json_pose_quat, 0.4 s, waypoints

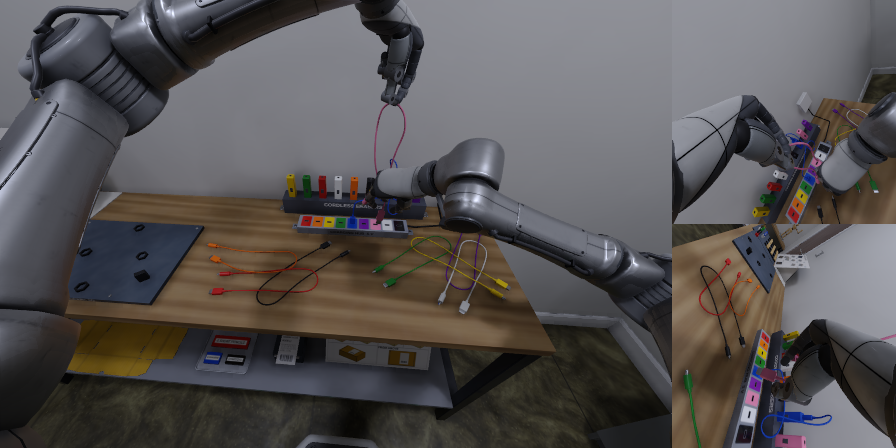R 611 -75 186, 48 3 -88, 22 96 15, 18, tips 15 27 134, 16 74 135, 7 48 80, -11 44 71. L 622 -66 420, 0 0 -100, -83 56 0, 0, tips 19 -45 124, 19 -58 125, 7 -48 70, -11 -46 62. Base. Head 4 42. Camera 139 5 556, 74 6 -68, 7 -100 0
{"right": {"position": [0.611, -0.075, 0.186], "rotation": [0.243, 0.126, 0.961, 0.045], "gripper": 0.018, "thumb": [0.015, 0.027, 0.134], "index": [0.016, 0.074, 0.135], "middle": [0.007, 0.048, 0.080], "ring": [-0.011, 0.044, 0.071]}, "left": {"position": [0.622, -0.066, 0.420], "rotation": [0.002, -0.470, 0.883, 0.000], "gripper": 0.000, "thumb": [0.019, -0.045, 0.124], "index": [0.019, -0.058, 0.125], "middle": [0.007, -0.048, 0.070], "ring": [-0.011, -0.046, 0.062]}, "base": [0.000, 0.000, 0.000], "head": [0.074, 0.737]}

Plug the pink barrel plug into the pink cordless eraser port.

{"right": {"position": [0.619, -0.074, 0.172], "rotation": [0.244, 0.126, 0.961, 0.046], "thumb": [0.015, 0.026, 0.134], "index": [0.016, 0.075, 0.135], "middle": [0.007, 0.047, 0.080], "ring": [-0.011, 0.044, 0.072]}, "left": {"position": [0.622, -0.065, 0.420], "thumb": [0.020, -0.053, 0.120], "index": [0.021, -0.051, 0.121], "ring": [-0.011, -0.045, 0.063]}, "head": [0.073, 0.737]}
